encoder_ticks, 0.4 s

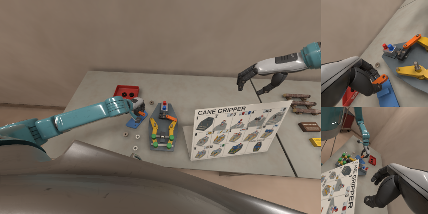R joints 86 57 -74 100 110 -70 -39, 464 -209 1112, 1 0 -100, 19 98 0, 44, tips 15 17 124, 24 76 125, 7 76 125. L joints 16 49 -46 120 13 -66 53, 397 220 858, -1 0 -100, -100 9 1, 12, tips 15 -32 124, 25 -59 126, 7 -60 125. Torso joints 383. Base. Head 16 57. Camera 111 19 1425, 52 15 -84, 27 -96 0
3022,2693,1209,3181,3294,1253,1599,44,15,17,124,24,76,125,7,76,125,2231,2603,1524,3419,2193,1302,2656,12,15,-32,124,25,-59,126,7,-60,125,383,0,0,2048,2230,2700

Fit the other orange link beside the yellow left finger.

3022,2694,1209,3181,3294,1253,1599,44,15,17,124,24,76,125,7,77,125,2280,2317,1489,3389,1954,899,2886,0,16,-45,121,23,-52,123,6,-54,122,383,0,0,2048,2229,2700
